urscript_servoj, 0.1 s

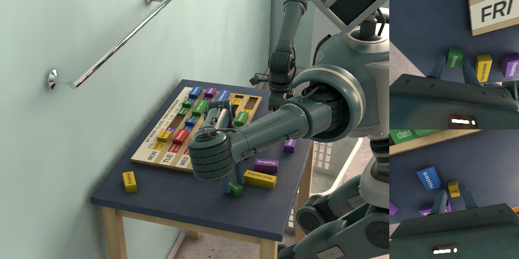R joints 110 23 -126 131 -92 57 88, 292 -85 30, -1 0 -100, 25 -97 0, 37. L joints 89 69 -106 136 87 -85 -130, 263 259 31, -20 5 -98, -28 -96 1, 42. Torso joints 274. Base. Camera -343 1368 983, 47 -71 -52, -85 -53 -3
servoj([1.9271, 0.4065, -2.1906, 2.2803, -1.6075, 1.0017, 1.5280]) # right
rq_move(170) # right
servoj([1.5450, 1.2098, -1.8539, 2.3683, 1.5123, -1.4908, -2.2660]) # left
rq_move(158) # left
set_torso([0.274])
set_base([0.000, 0.000, 0.0000])

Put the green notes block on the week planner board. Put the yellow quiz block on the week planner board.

servoj([1.9176, 0.3998, -2.1982, 2.2733, -1.6215, 0.9958, 1.5341]) # right
servoj([1.5340, 1.2073, -1.8604, 2.3624, 1.4980, -1.4806, -2.2674]) # left
